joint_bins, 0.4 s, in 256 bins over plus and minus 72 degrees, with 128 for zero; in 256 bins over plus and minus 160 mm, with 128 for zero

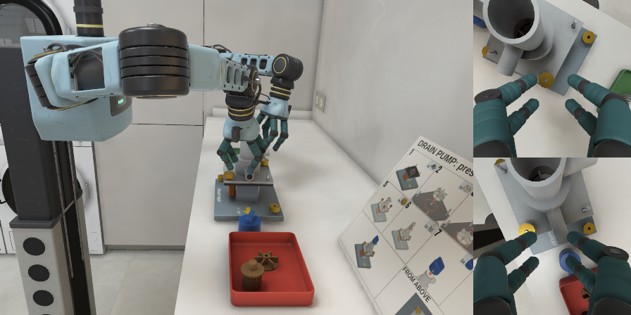R joints 106 45 -107 117 98 -65 89, 430 -86 151, 8 24 -97, 94 -34 -1, 36, tips 19 -26 131, 19 26 131, -19 26 131, -19 -26 131. L joints 89 21 -87 72 103 -95 -12, 505 67 158, -22 -11 -97, -45 89 0, 36, tips 19 26 131, 19 -26 131, -19 -26 131, -19 26 131. Torso joints 804. Base. Camera 377 -920 463, 4 94 -34, 100 -3 4

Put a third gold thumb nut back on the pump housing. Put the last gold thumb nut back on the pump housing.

112 110 135 78 143 110 27 81 128 128 128 128 128 128 128 128 128 128 128 128 125 163 123 183 116 156 222 81 128 128 128 128 128 128 128 128 128 128 128 128 127 128 128 128
